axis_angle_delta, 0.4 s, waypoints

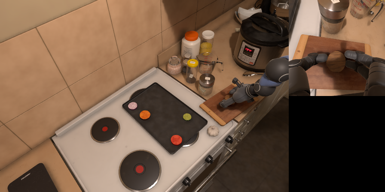R 643 -490 953, 53 -15 -83, -12 -99 11, 47, tips 0 -37 160, 15 30 159, -15 34 160. Base. Camera 370 254 1836, 52 -39 -76, -68 -73 -10

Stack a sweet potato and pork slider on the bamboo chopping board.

position: -0.4 0.1 0.8; rotation: -0.07 -0.03 1.00 0.5; gripper: 5.6; thumb: 0.0 -0.5 0.7; index: 0.0 1.0 0.9; middle: 0.0 0.4 0.7
base: 0.0 0.0 0.0
